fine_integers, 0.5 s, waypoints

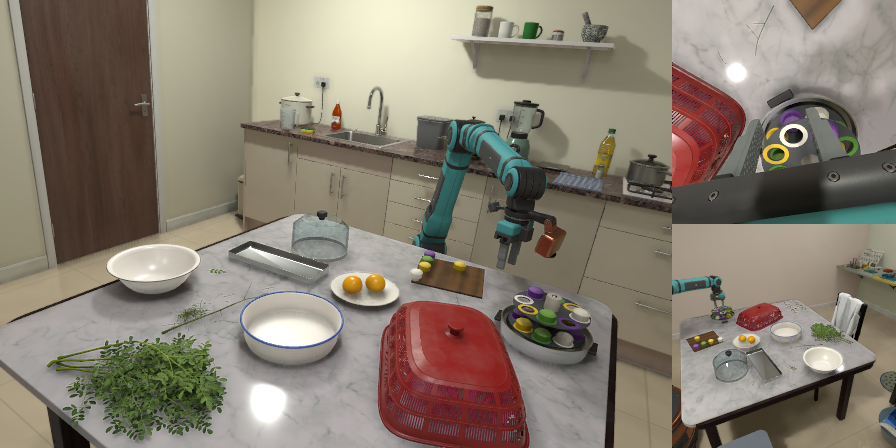R 682 451 180, 0 0 -100, -96 27 0, 48. Base. Camera 1876 662 654, -79 -51 -34, -57 82 9
68195,45147,17994,-18950,24998,34,4845,0,0,0

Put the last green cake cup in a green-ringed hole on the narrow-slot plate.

57070,27187,13929,-17586,26068,-34,4845,0,1,0
